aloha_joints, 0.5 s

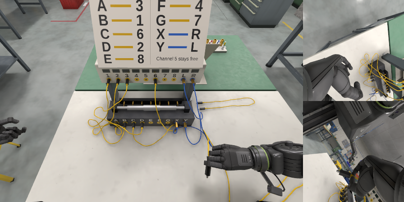R joints 19 97 -69 137 -4 37 29, 237 -164 227, 21 64 -74, -16 77 62, 0, tips 13 30 90, 16 44 92, 5 38 53, -9 36 47, -18 35 43. L joints 105 107 -120 97 -51 68 -95, 357 442 239, 36 -92 -16, 0 -18 98, 23, tips 14 -15 91, 14 -64 92, 6 -37 62, -8 -34 55, -18 -33 50. Torso joints 865. Base. Head 0 53. Camera 126 1 677, 61 0 -80, 0 -100 0
[1.824, 1.872, -2.093, 1.688, -0.884, 1.187, -1.658, 0.29, 0.014, -0.015, 0.091, 0.014, -0.064, 0.092, 0.006, -0.037, 0.062, -0.008, -0.034, 0.055, -0.018, -0.033, 0.050, 0.339, 1.697, -1.199, 2.397, -0.071, 0.644, 0.498, 0.00, 0.013, 0.030, 0.090, 0.016, 0.044, 0.092, 0.005, 0.038, 0.053, -0.009, 0.036, 0.047, -0.018, 0.035, 0.043, 0.865, 0.000, 0.000, 0.000, -0.002, 0.919]

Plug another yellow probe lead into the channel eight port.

[1.825, 1.872, -2.094, 1.687, -0.883, 1.187, -1.658, 0.29, 0.013, -0.014, 0.091, 0.014, -0.064, 0.091, 0.006, -0.037, 0.062, -0.009, -0.034, 0.054, -0.018, -0.033, 0.050, 0.366, 1.524, -1.100, 2.397, -0.498, 0.767, 0.625, 0.00, 0.016, 0.038, 0.087, 0.017, 0.037, 0.088, 0.005, 0.038, 0.053, -0.009, 0.036, 0.046, -0.018, 0.034, 0.043, 0.865, 0.000, 0.000, 0.000, -0.002, 0.918]
